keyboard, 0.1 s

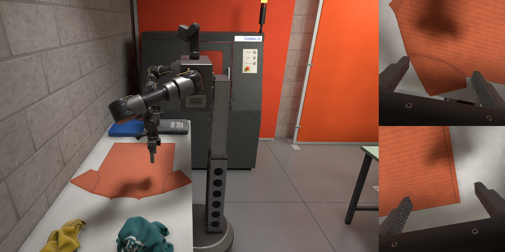R -239 759 1807, 0 100 0, -2 0 100, 103. L -205 749 1315, 0 100 0, -2 0 100, 102. Base. Camera 934, 0 39 92, 100 -1 0

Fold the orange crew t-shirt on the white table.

R> d11 f8 x33 L> d18 f8 w3 x32
